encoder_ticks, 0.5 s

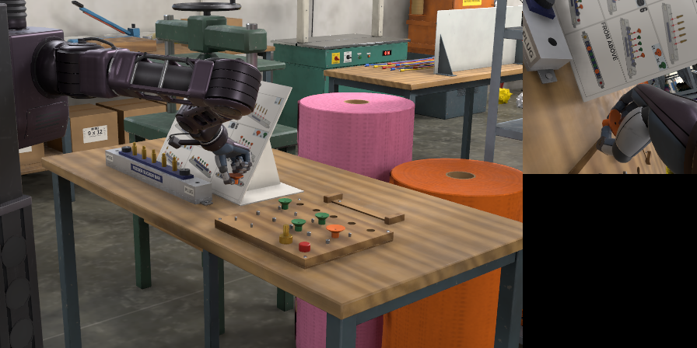R joints 89 87 -119 139 22 -69 67, 367 -327 70, 1 -31 -95, 100 -1 1, 4, tips 15 26 90, 15 48 91, 5 37 56, -9 35 49, -18 34 45. Torso joints 640. Base. Camera -1039 -1154 550, 85 46 -27, 48 -88 0
3060,3039,697,3633,2302,1267,2806,4,15,26,90,15,48,91,5,37,56,-9,35,49,-18,34,45,640,0,0,2048

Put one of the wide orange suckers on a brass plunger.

3092,2729,710,3606,2359,1139,2931,0,15,28,89,16,46,90,5,37,56,-9,36,49,-18,35,45,639,0,0,2048
